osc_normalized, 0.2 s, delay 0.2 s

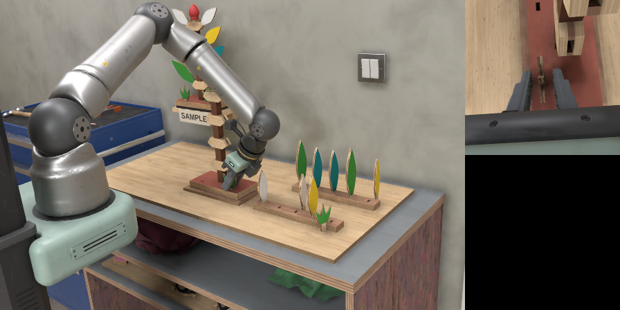R 487 -28 54, 0 58 -82, 100 0 1, 26. Base. Camera -467 -902 593, 70 63 -33, 65 -76 -8

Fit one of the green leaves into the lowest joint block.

[-0.001, -0.059, 0.084, 0.000, 0.000, 0.000, 0.53, 0.000, 0.000, 0.000]
